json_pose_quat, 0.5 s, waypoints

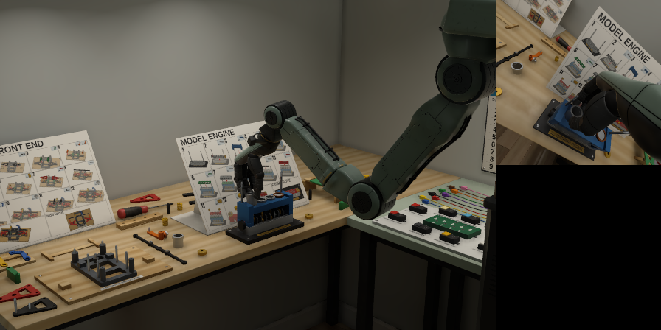R 691 118 951, -12 1 -99, 99 0 -12, 24, tips 20 34 148, 28 79 150, 5 76 149, -16 72 145. Base. Camera -859 1422 1648, 74 -61 -29, -64 -77 0
{"arm": {"position": [0.691, 0.118, 0.951], "rotation": [0.048, -0.705, -0.707, 0.038], "gripper": 0.024, "thumb": [0.020, 0.034, 0.148], "index": [0.028, 0.079, 0.150], "middle": [0.005, 0.076, 0.149], "ring": [-0.016, 0.072, 0.145]}, "base": [0.000, 0.000, 0.000]}

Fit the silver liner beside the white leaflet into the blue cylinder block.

{"arm": {"position": [0.684, 0.118, 0.947], "rotation": [-0.001, -0.706, -0.708, -0.010], "gripper": 0.009, "thumb": [0.022, 0.051, 0.144], "index": [0.027, 0.066, 0.146], "middle": [0.005, 0.073, 0.149]}}
